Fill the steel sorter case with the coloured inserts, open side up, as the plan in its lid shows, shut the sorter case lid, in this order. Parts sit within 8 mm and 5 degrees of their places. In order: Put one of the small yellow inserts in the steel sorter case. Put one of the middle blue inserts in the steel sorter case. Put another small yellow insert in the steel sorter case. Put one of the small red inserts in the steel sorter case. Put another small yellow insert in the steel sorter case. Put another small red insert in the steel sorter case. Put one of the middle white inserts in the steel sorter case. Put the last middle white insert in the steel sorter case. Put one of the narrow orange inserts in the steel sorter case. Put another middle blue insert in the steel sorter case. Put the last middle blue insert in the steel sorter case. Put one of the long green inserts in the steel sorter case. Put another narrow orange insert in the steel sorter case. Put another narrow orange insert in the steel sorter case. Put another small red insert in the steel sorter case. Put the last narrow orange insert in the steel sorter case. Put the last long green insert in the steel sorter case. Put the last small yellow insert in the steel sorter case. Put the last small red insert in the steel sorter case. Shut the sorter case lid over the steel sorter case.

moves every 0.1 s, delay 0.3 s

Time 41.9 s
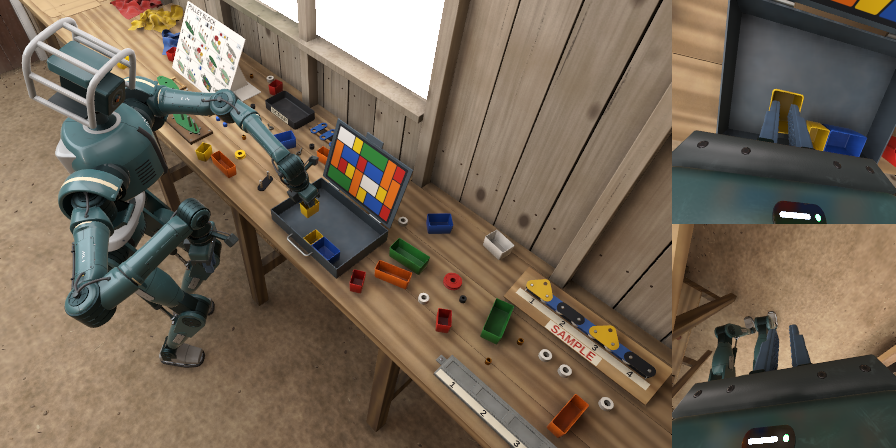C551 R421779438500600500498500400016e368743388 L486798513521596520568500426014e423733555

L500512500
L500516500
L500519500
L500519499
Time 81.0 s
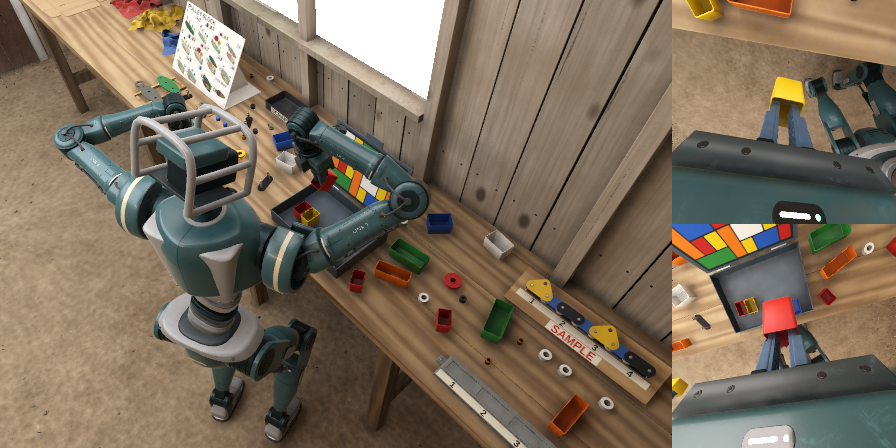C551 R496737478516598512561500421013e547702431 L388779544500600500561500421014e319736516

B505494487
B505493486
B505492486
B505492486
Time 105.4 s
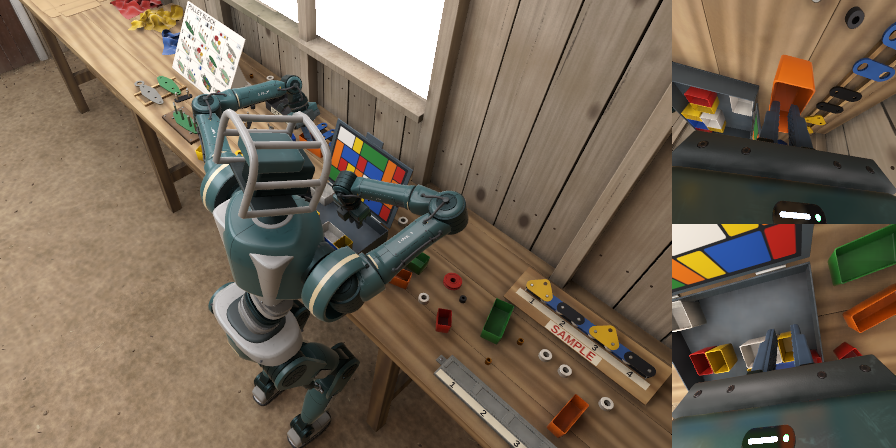C551 R525793489515597517567503426017e573723439 L485791579533589469570499571013e407738556

R555486495498506504500 L492500465499535500500
R552490498498508504500 L495501468500535500500
R547495503498510505500 L498501470500535501500
R544500508498512505500 L499501470499535501500
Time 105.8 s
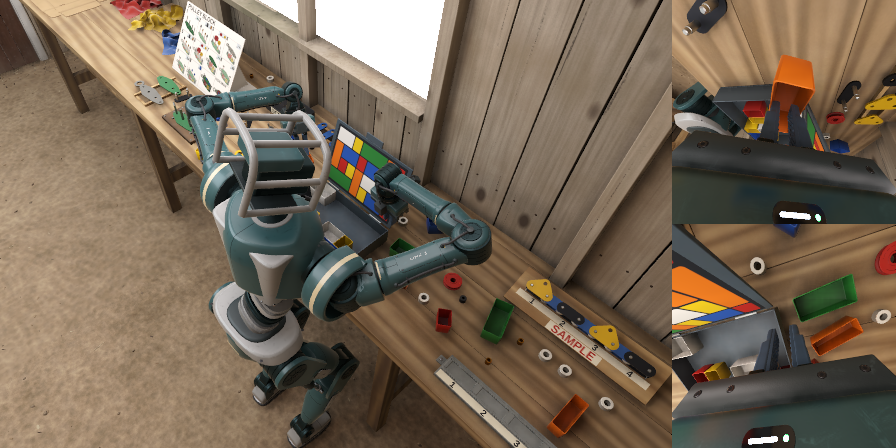C551 R550785486510598514562505422017e583722416 L478790561514589457596499530013e402738554

R545506513498515505500 L500501470499534500500e522493506
R546510519497517505500 L500502469500534500500e522491505
R546513524497518504500 L499505468500534500500
R543516528497518503500 L497510468500532500500
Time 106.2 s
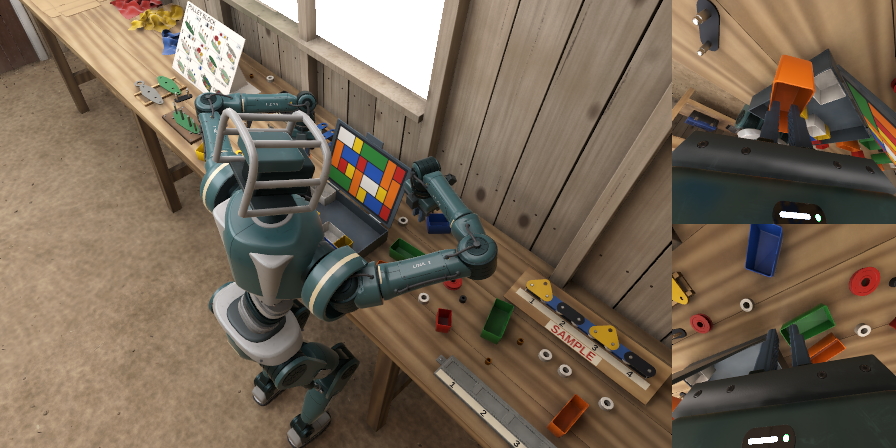C551 R571784488504599510548507413017e585726408 L477791547489589456597500476013e409737556

R531519529497517502500 L495515476499524500500
R518522528497516501500 L494516486499515500500
R502526527497515500500 L496511493500507500500
R491529523498512499500
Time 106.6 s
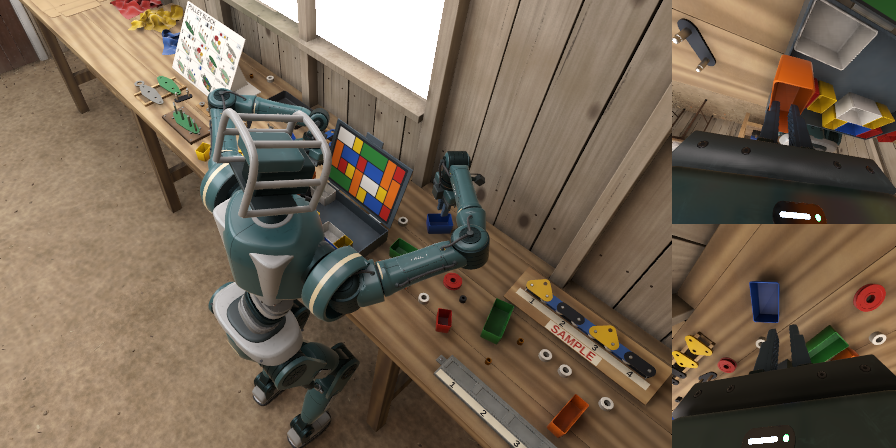C551 R591790498500600504523504403017e584731419 L477794534470589467574500433013e419735559

R490528515499507499500 L500500500
R494524507500503499500e496507509
R498514502
hold
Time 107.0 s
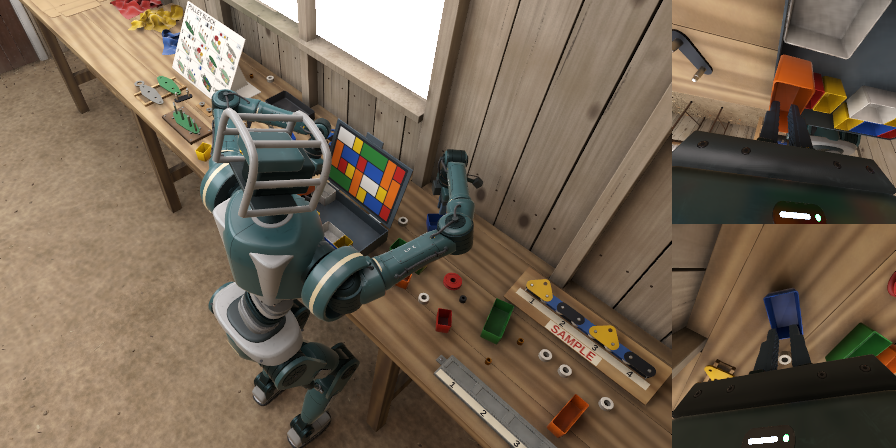C551 R591802509499600500503500400017e579737434 L475798531466589470567500426013e421736559

R500500500500500500500
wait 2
R504501496 L501505500
R508504492500501500500 L501510500
R506509494 L501512500
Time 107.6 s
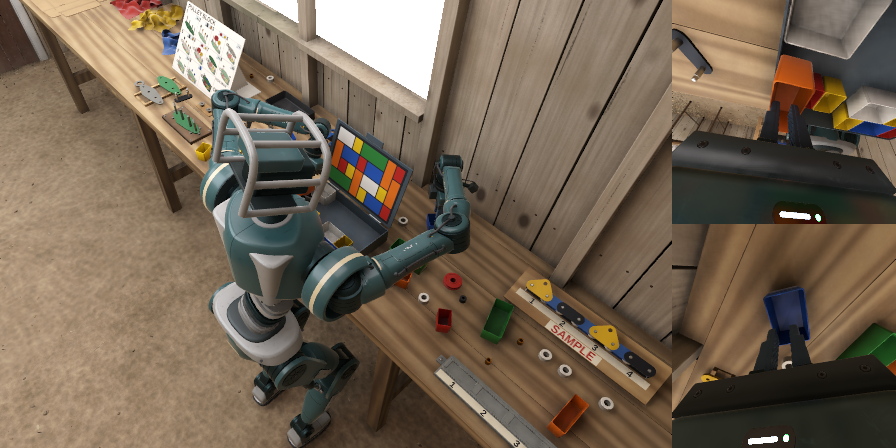C551 R591807510500600500501500400017e578739436 L475798531467589470567500426013e421736559

R502513499 L500511500
R500515500 L500507500
R500515500
R500510500
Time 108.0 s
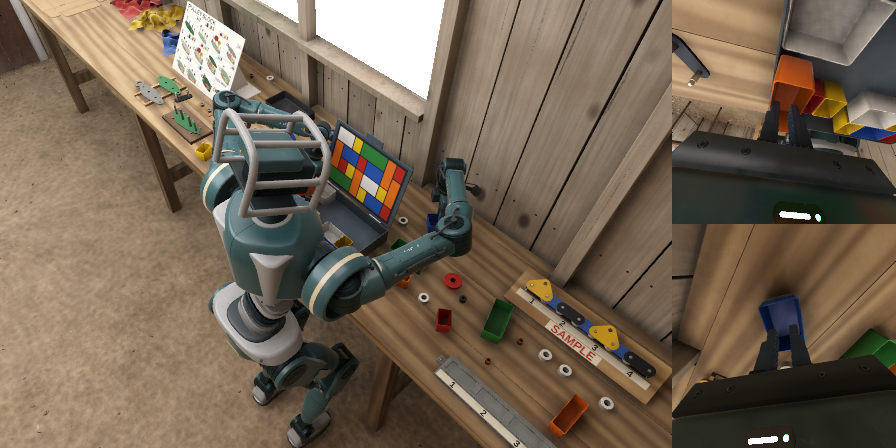C551 R593809507500600500500500400017e579740435 L476801531467589470567500426013e422738559

R500505500500500500515
hold
hold
hold
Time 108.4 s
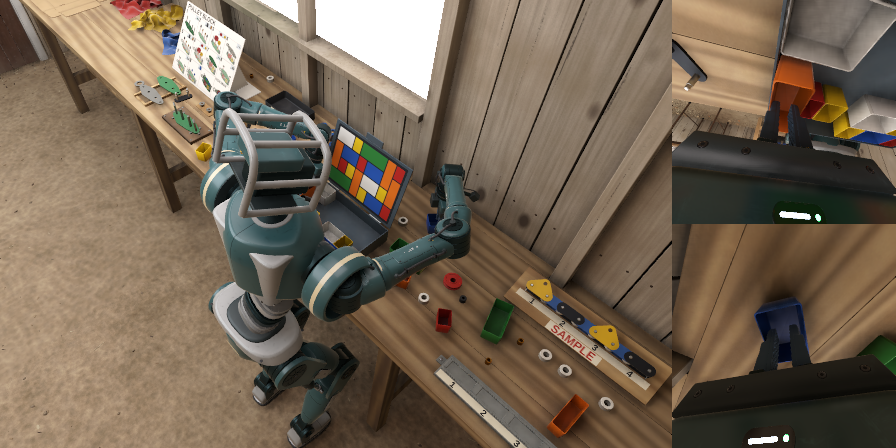C551 R593815507500600500500500400017e579743435 L476803531467589470567500426013e422738560

hold
hold
L500508500
L501515501
L501518501e504503501
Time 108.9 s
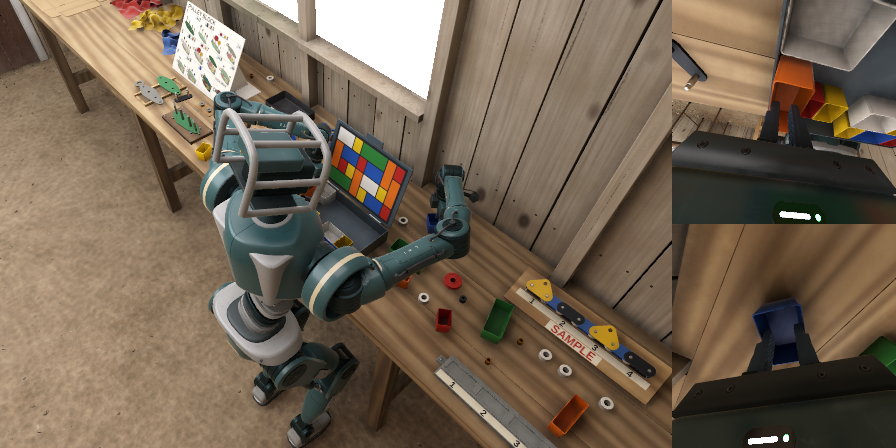C551 R593815507500600500500500400028e579743435 L476803531467589470567500426013e422738560

L501517501
L501512500
L500508500
L500504500
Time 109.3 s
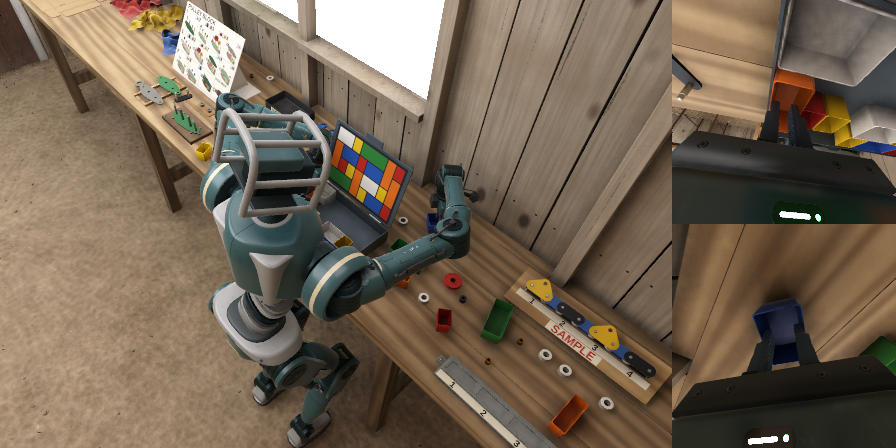C551 R593815507500600500500500400028e579743435 L476809531467589470567500426013e423740560

hold
hold
L500502500500499500493
hold
hold
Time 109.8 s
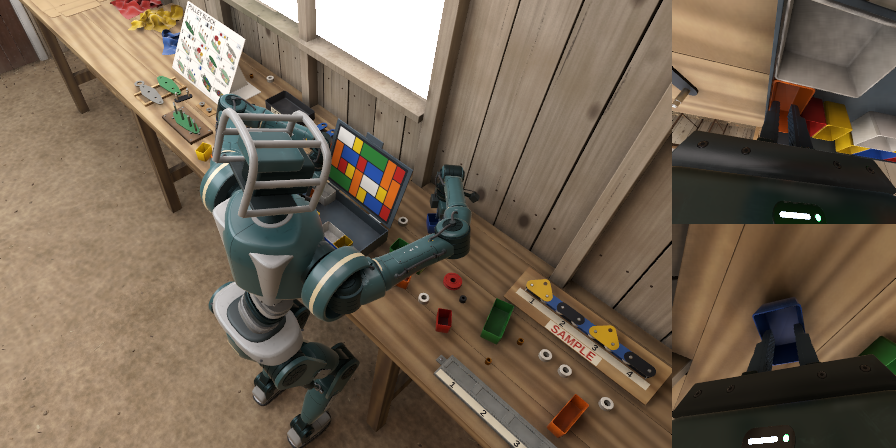C551 R593815507500600500500500400028e579743435 L476812531466589470567500426013e424741560

hold
hold
hold
R500489498 L500488500
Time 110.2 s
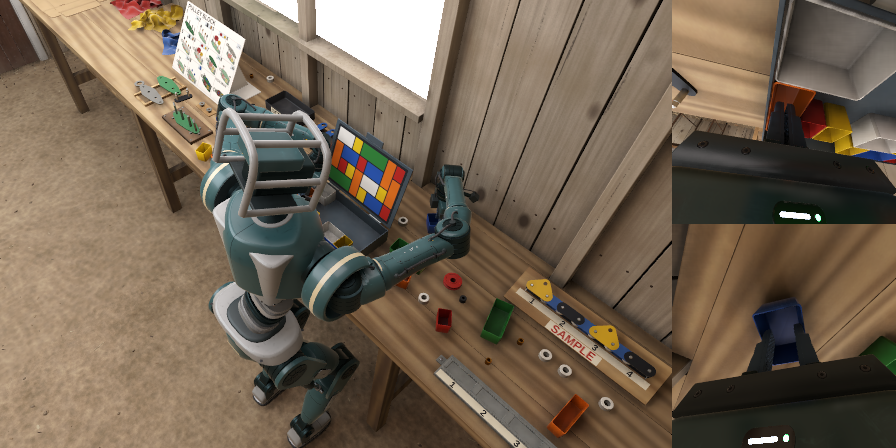C551 R593815507500600500500500400028e579743435 L476813531466589469568500427003e424741560

R499477494 L499476503
R498467484499501502500 L495468518501495498500
R497463474498501504500 L492468535503488496539
R493465471498502504500 L489477549506482495500
R490471472498504504500 L487489557508478495500
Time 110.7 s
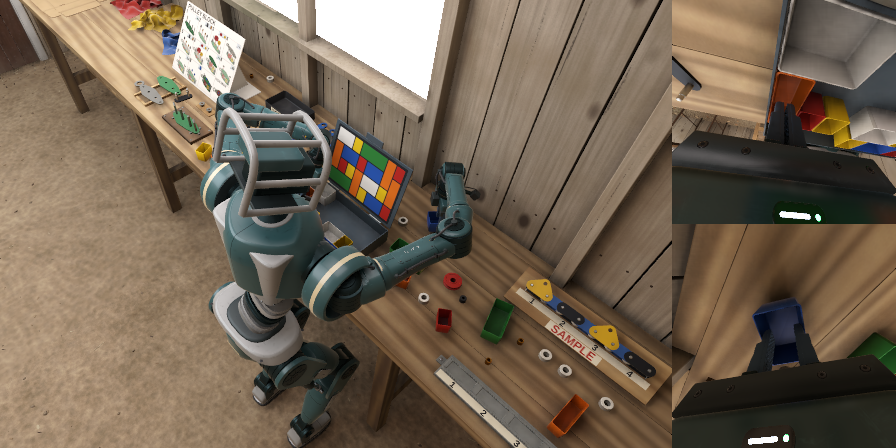C551 R593810506500600500500500400028e580741434 L476807532467589469568500427003e423740560

R484474474497505506500 L487496561509475495500
R477476476497507506500 L487499561510473495500e479501492
R468479480498509506500 L486501562511471496500e483500493
R461482485498512505500 L486501563512471498500e491500496
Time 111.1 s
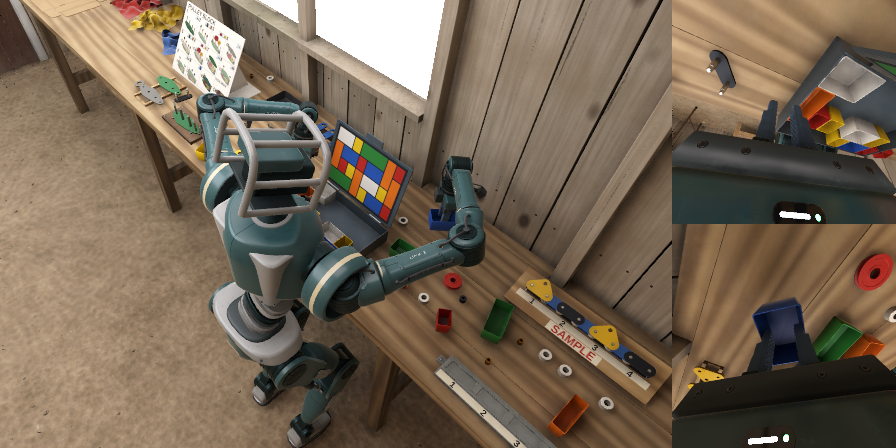C551 R590796494494600498497497400028e584733422 L471797552481594470584500446024e408738556

R455486488499516503500 L486502563513472499500
R451490491500519500500e498485490 L485504563512473500500
R454494497500518497500e496484500 L484508562511475501500
R459499504500516496500 L486514558510479501500
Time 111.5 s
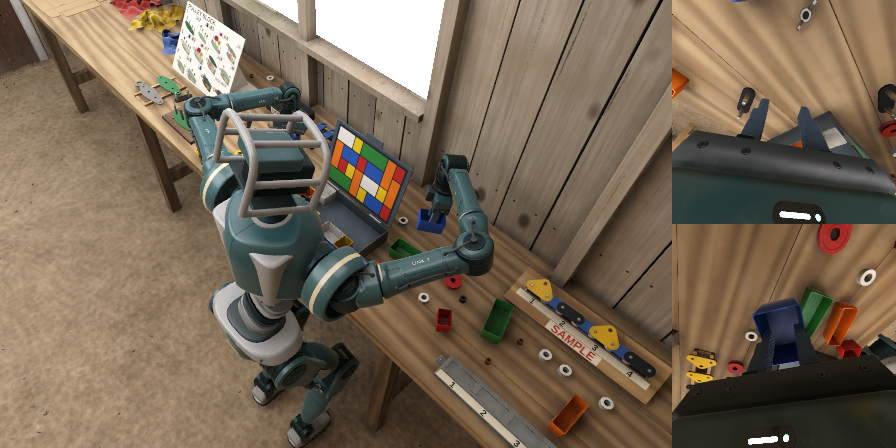C551 R576786486485599496483494402028e585728413 L465797579498598481599500486042e401739553

R461504510501513496500 L491519541507485501500
R461507513501510496500 L495520521504492501500
R459508515500509496500 L499513508502497501500
R456509518500509497500 L500505503
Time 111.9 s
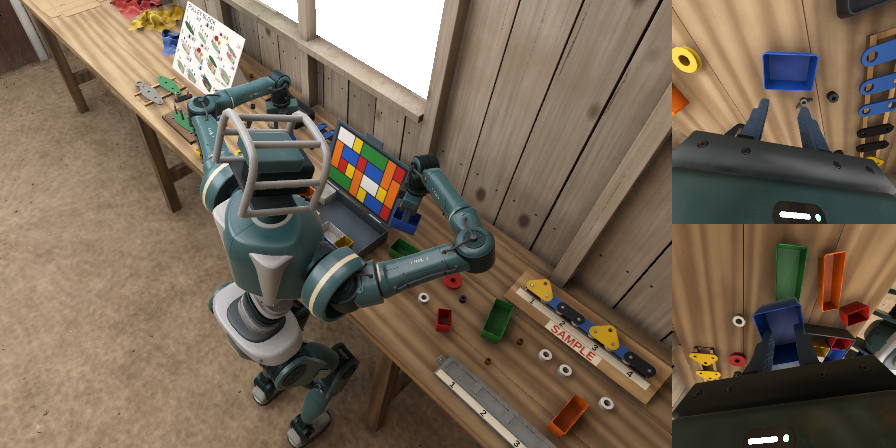C551 R556783484488599500458495410028e584723412 L457800605501600496597500524042e404739555

R452512521500510497500
R450514522500510497500e473493547
R450518523500511497500
R453520523500512497500
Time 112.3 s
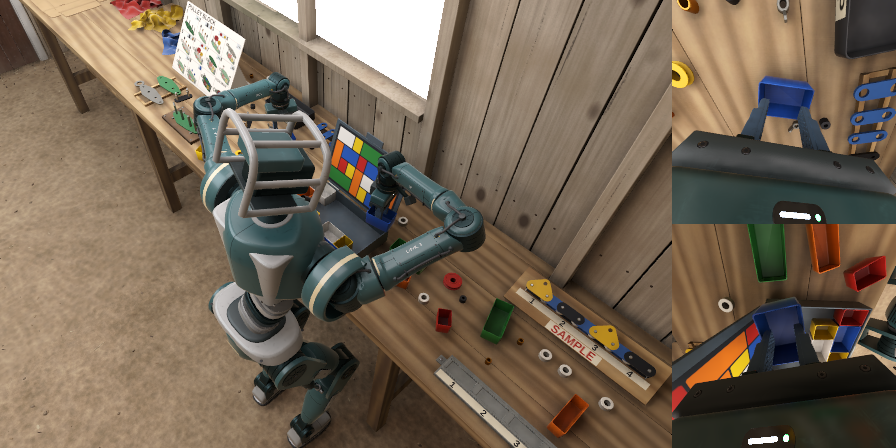C551 R538786491494600501445498417028e579720426 L456806611500600499595500531042e407740556

R467522516500511499500
R484521507500508500500
R495513502500505500500
hold
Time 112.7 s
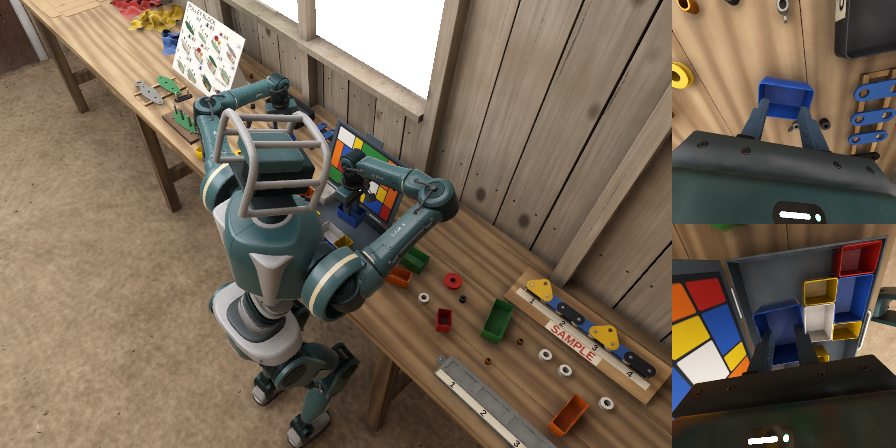C551 R516794501499600501431500427028e565719447 L456806611500600500595500531042e407740556

hold
hold
hold
R501501501 L500502500500495500500
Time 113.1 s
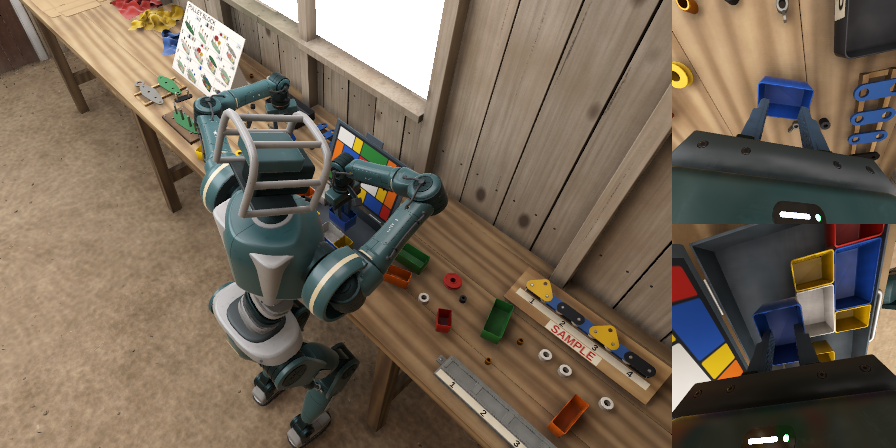C551 R511800502500600500426500433028e562721452 L456806611500600500595500531042e407740556

R502504502 L499504500500492500500
R502507502 L499509500500494500500
R501509500 L500514500
R499513500 L500515500
R499517500 L500514500
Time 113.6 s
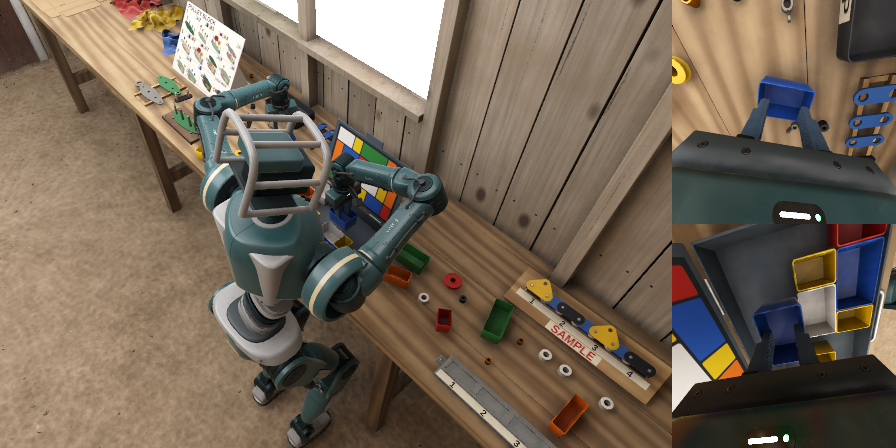C551 R512801503500600501426500433028e562722452 L456807611500600500593500537042e407741556

R499518500 L500510500
R499517499 L500506500
R500514499
R500511499
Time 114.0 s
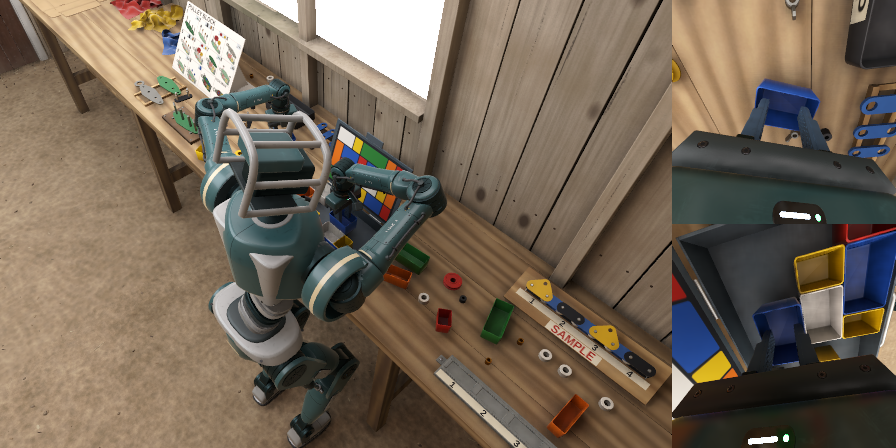C551 R512806503500600500426500433028e562725453 L456813611500600500592500539042e407742556

R500507500
R500504501
R500502500
hold
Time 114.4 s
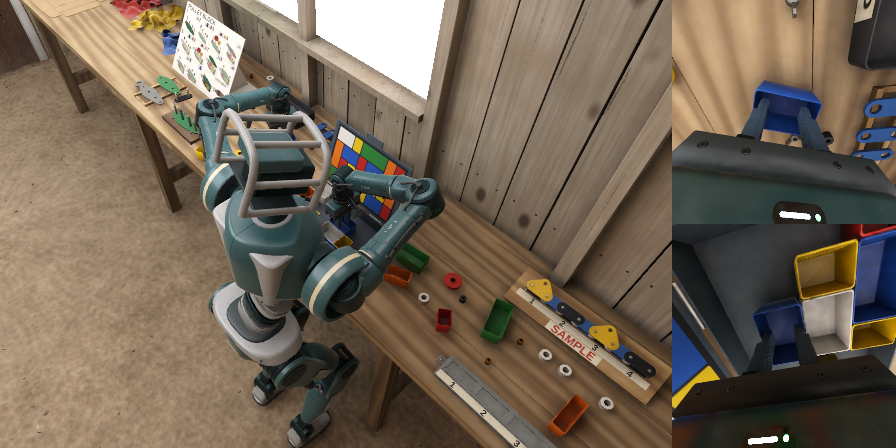C551 R512813503500600500426500433028e562728455 L456814611500600500592500539042e408743556

hold
R500501500500500500490 L500500501500500500515
hold
hold
hold
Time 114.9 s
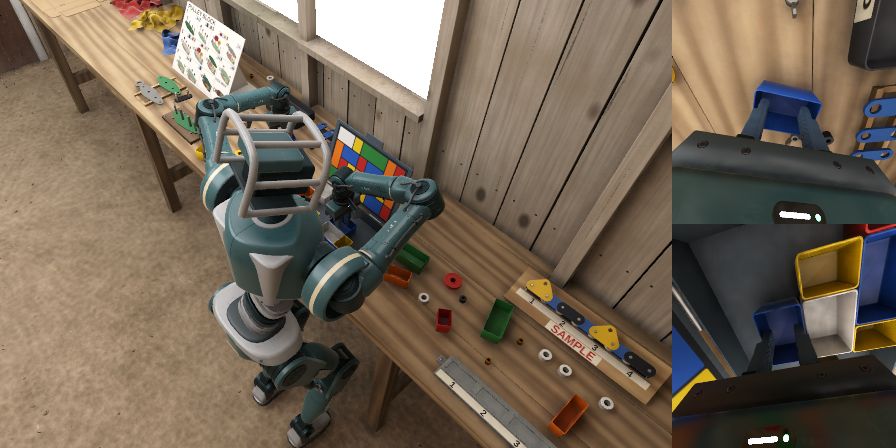C551 R512814503500600501426500433028e562729455 L456814611500600500592500539042e408743556

hold
hold
R500488499 L500489499
R502475497 L501475498500502500500
R516467487 L504461490500509500500
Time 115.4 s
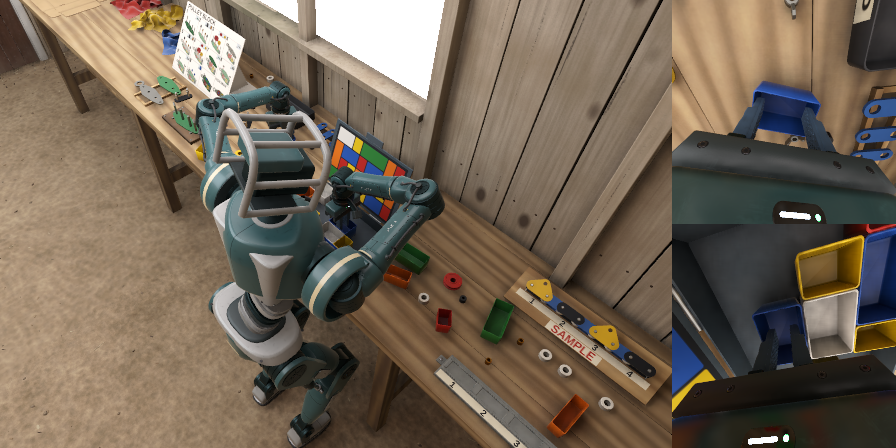C551 R512814503500600501426500433018e562729455 L456814611500600500592500539053e408743556

R531467476500499500540e523477464 L508454480500518500500e487487496
R541477467500497500540e529482454 L512462469501526500500e487489494
R546489462499496500540e531492448 L516476460500532500500
R549496461499497500540e529499444 L517488458500533501500
